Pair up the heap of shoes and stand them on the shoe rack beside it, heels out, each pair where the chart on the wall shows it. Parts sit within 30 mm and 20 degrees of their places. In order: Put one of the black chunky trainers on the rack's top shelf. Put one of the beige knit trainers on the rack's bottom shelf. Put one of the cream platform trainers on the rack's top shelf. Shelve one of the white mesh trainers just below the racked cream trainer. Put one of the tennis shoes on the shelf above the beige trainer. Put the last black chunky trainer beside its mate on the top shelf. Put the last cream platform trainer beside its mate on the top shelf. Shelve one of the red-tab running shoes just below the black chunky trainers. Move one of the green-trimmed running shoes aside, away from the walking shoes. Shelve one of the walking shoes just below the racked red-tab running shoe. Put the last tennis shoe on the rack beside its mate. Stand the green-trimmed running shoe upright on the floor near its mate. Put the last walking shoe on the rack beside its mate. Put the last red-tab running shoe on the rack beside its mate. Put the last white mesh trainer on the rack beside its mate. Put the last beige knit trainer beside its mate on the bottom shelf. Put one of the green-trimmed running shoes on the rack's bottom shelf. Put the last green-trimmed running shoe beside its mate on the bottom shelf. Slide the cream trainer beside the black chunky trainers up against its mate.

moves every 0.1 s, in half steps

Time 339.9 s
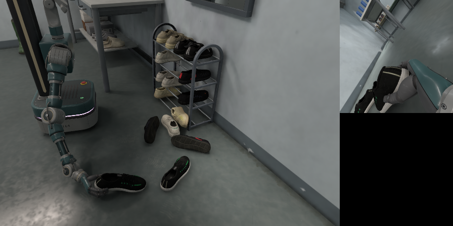C535 R421745441599506511510510401067t521498625i522580625m503580626r486575621l472575609e336690513

R499538496496494549500
R502530496495494545500
R502526496497494544500t497534499i499489499
R503524495496496539500t499534499r502495498
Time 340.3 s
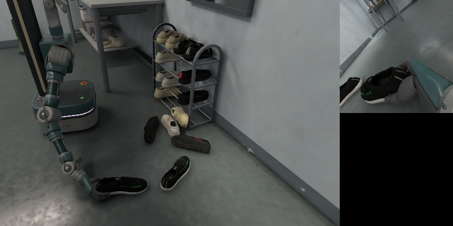C535 R421754441592536517513513402067t518498624i522578625m504581627r486572620l472575609e334687510

R503516495496500527500t502535499i498491500
R500510497l497502501
Rt503535499r502493498l495505501
hold
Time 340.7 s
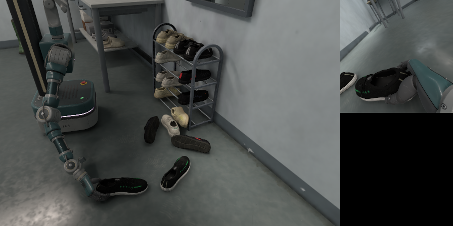C535 R421756441586548519515513402068t517497624i522579625m505581627r485573621l476573609e334687510

Rt499505502i500509500m500509500r500510500l498509500
Rt496488498i500518499m501518500r500518501l502508500
Rt496491498i500519498m501519500r501518501l502511499
Rt497486494i500514498m500513499r501518500l500513498
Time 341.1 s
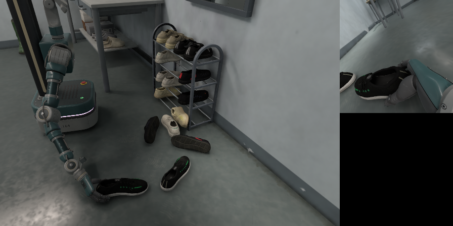C535 R421756441585549518513514402092t514489623i522595625m506598627r487582621l479579609e334686509

Rt499491496i500502500m500499500r498518499l498514497
Rt500496498i500496501m500493500r493518498l498511498
Rt500500501r489517497l498506499
Rt500502501m500496500r489517497l499499501
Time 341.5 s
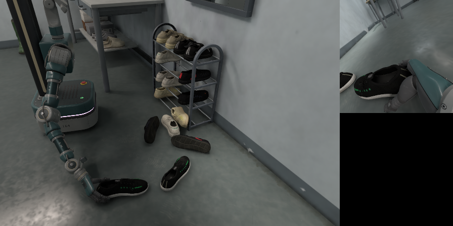C535 R422756441585550518513513402096t513483621i522596625m506595627r487593621l477591607e333686509

Ri500499501r488517496l499495503
Rr488516496l498493503
Rr488515496l498493503
Rr488512497l497501500
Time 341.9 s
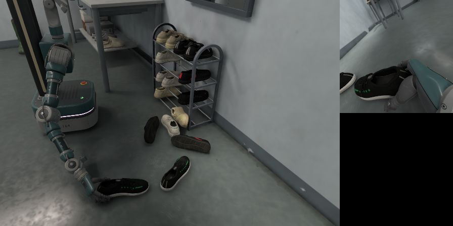C535 R422755440585550518513512402095t513484621i522595626m506594627r484596620l475586610e333686509

Rr490511498l497507498
R486510499r495507499l498506498
R465498495r499502500l500501500
R440480489i500501500m500501500r501500500l501498501
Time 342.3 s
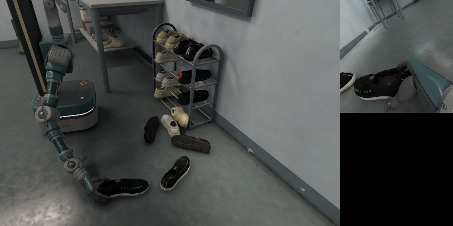C535 R419755440585550518513512402095t513484621i522595626m506594627r483598620l474591608e331686509

R430458490t500498499i500502500m500502500r501500500
R435434493t501495497i500508499m500509500r502505500l500505498
R455410508t501492495i499516494m499518495r502516498l498514494
R481392528500498500500t501490494i499517493m499517494r503517495l498521489
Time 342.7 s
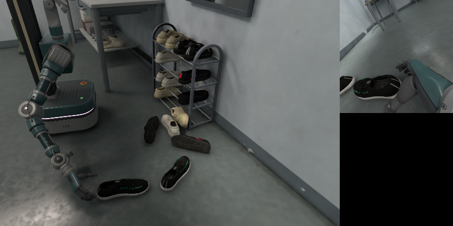C535 R406743438585551517512513402096t514479618i522604624m506604626r485605620l474593608e312675505

R506390555497496500500t500494496m499512494r502512496
R516400574494492502500t501499499r502505498
R526410587489486506500t501503502m499503498l499506496e463432486
R534420593483482508500t501504502e476442489
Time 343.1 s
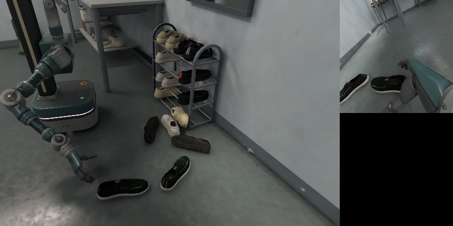C535 R408721452582554519516509402096t515475616i521615619m505616620r487617616l474607600e300656500

R542432600478478510500e491450486
R546438604474474513500t500501501l499504497
R550446609473472514500t501500500l499504497
R551454611470470514500t500501500l499504497
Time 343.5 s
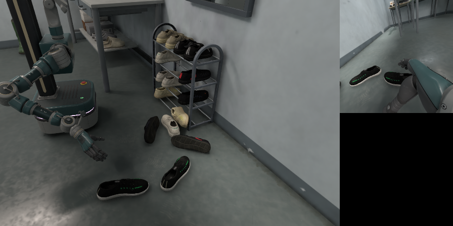C535 R417708473573565521533494406096t516477617i521615619m504617619r488617616l473611598e301644496

R554460611469468515500t499500500
R555466612470468517500t499500500e578436460
R557472616470468517500
R559478617467468516500
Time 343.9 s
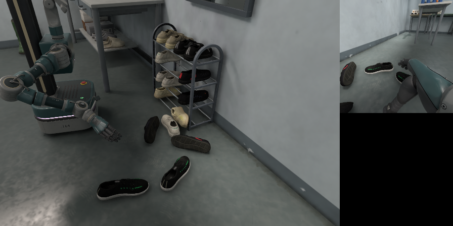C535 R428701497559578520555479419096t515478617i521615619m504617619r488617616l472614596e315632488

R557484616465468518500
R559490617465466518500
R559496617467466516500
R559504617467468516500
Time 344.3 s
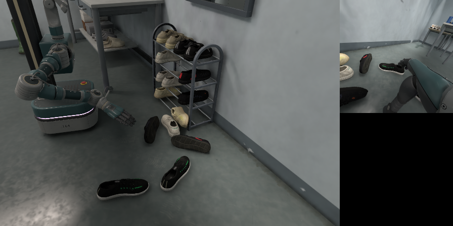C535 R440699520545589511575470441096t515478617i521615619m504617619r488617616l472614596e341628485

R560512616468470518500
R559522614468470518500
R558532610470472514500
R556544604473474511500
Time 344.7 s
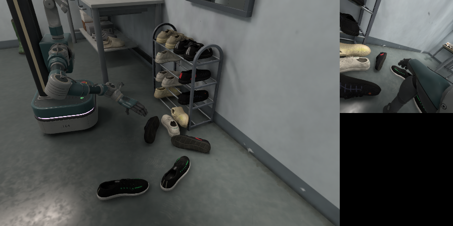C535 R453704543532595498589470466096t515478617i521615619m504617619r488617616l472614596e372630492

R549558592480480511500
R542568577485486507500e605522572
R532574559491492505500e583526567
R526576541496496501500e561534559
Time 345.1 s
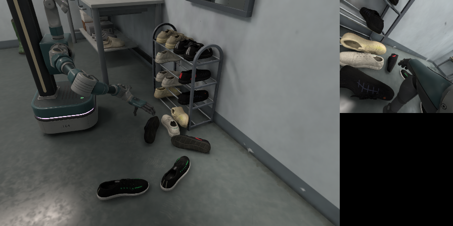C535 R461716558526596491594472479096t515478617i521615619m504617619r488617616l472614596e395635506

R514576524e541538547
R509566514
R505538506
R501512502
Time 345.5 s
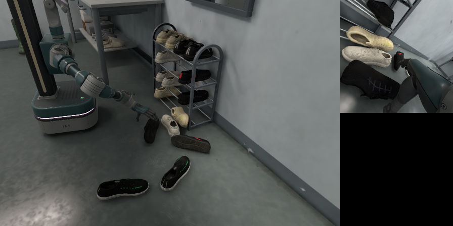C535 R465731563526596490594473480096t515478617i521615619m504617619r488617616l472614596e401641514

hold
hold
R502524509499496496500
R504550517498492491500
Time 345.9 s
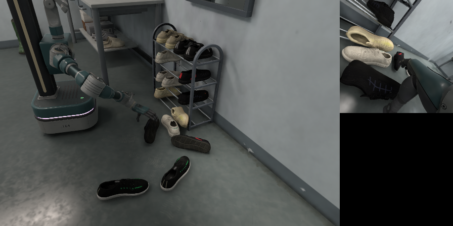C535 R465732563527596490594472480096t515478617i521615619m504617619r488617616l472614596e401643514

R504560517498492491500e518540535
R506552511499496493500
R509546505499498496500
R510542502
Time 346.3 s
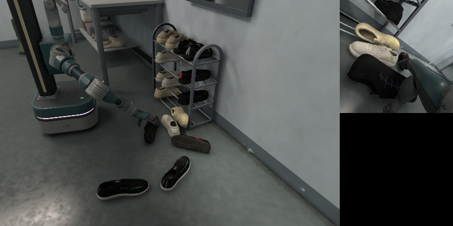C535 R466744566532594490593467485096t515478617i521615619m504617619r488617616l472614596e404650521

R510540502
R510536500
R507522499
hold
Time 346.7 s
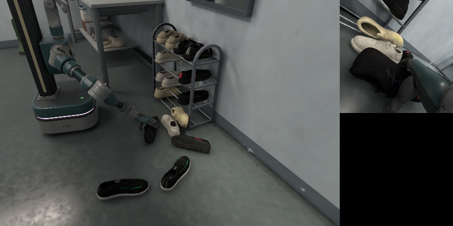C535 R469752566532594490593467485096t515478617i521615619m504617619r488617616l472614596e405655524

hold
hold
Rt494500501i500488506m500487505r500483506l500492506
Rt495510505i500482506m500483504r499482505l498490507
Rt498516506i501482505m499483503r498482504l496485509
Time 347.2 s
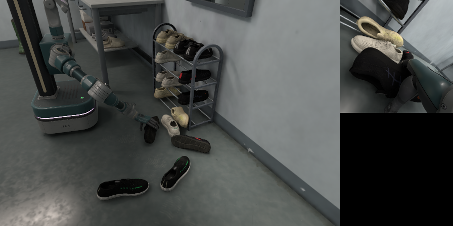C535 R469752566532594490593466485096t511480619i521605624m504605623r487603621l471607601e405655524

Rt502520505i500481503m499484502r499481502l497484508
Rt503521504i500481501m500486502r500482501l500484506
Rt503518502i499481500m500487501r501482500l501484505
Rt504523502i500484499m501487501r501487499l502484503
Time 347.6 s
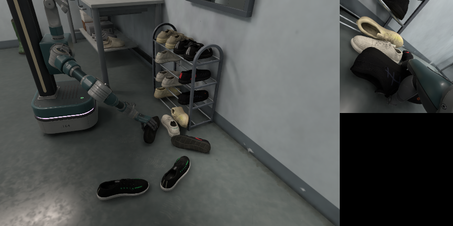C535 R469752566532594490593466485074t513497624i521585626m503587625r486583622l469588609e405655524

Rt505530501i500482498m501487500r502483498l502484502
Rt505539499i500482498m501487499r502483497l504486501
Ri499482498m500485498r502483496l504490500
Ri499482497m500485497r502483496l504497499
